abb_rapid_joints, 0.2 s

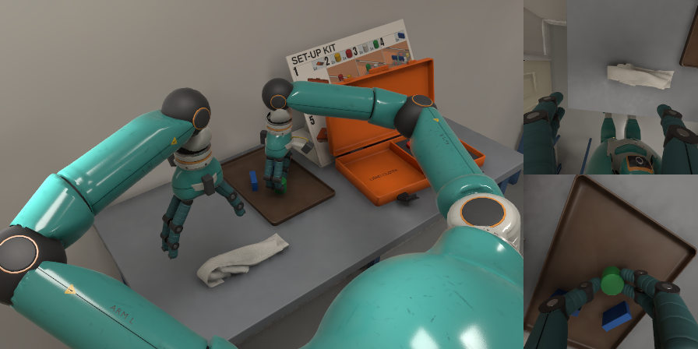R joints 114 64 -65 87 95 -98 -68, 583 -199 35, 1 1 -100, -47 88 0, 24, tips 0 -20 145, 12 20 147, -12 21 146. L joints 145 64 -77 108 -59 99 -12, 428 99 170, 0 0 -100, 0 -100 0, 126, tips 0 75 145, 12 -74 147, -12 -74 147. Torso joints 327. Base. Camera -138 377 744, 65 -47 -60, -62 -79 -5
T_ROB_R: MoveAbsJ [114.4,63.6,-65.4,87.0,94.7,-98.5,-68.0], vmax, fine, tool0;
T_ROB_R: g_MoveTo 23.9;
T_ROB_R: Set_thumb [0.0,-20.5,145.0];
T_ROB_R: Set_index [11.5,20.4,146.7];
T_ROB_R: Set_middle [-11.5,20.6,146.0];
T_ROB_L: MoveAbsJ [144.7,64.3,-77.0,107.9,-59.2,98.5,-11.8], vmax, fine, tool0;
T_ROB_L: g_MoveTo 126.1;
T_ROB_L: Set_thumb [0.0,75.1,145.4];
T_ROB_L: Set_index [11.5,-74.0,146.6];
T_ROB_L: Set_middle [-11.5,-74.0,146.6];
Set_torso [327.0];
Set_base [0.0,0.0,0.0];

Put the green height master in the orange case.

T_ROB_R: g_MoveTo 7.5;
T_ROB_R: Set_thumb [0.0,5.0,132.7];
T_ROB_R: Set_index [11.5,-2.2,137.7];
T_ROB_R: Set_middle [-11.5,0.2,138.1];
